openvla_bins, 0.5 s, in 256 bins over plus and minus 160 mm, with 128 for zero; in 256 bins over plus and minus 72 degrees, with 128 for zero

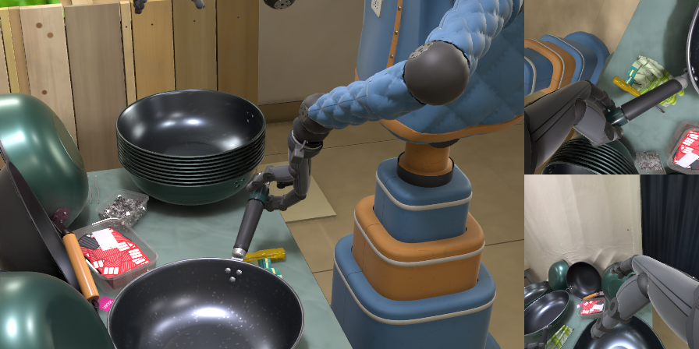R -185 -351 1749, 14 94 -32, -94 2 -34, 96, tips 17 -13 122, 29 106 123, 6 107 125, -18 107 121. L -3 38 1650, -83 35 44, -55 -64 -53, 26, tips 17 -23 124, 25 -66 125, 6 -65 124, -14 -43 56. Camera 1008, 1 -86 -51

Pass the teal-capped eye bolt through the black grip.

128 128 128 128 128 128 255 128 128 128 128 128 128 128 128 128 128 128 128 128 129 127 129 129 128 29 127 133 131 129 125 130 128 126 130 128 128 128
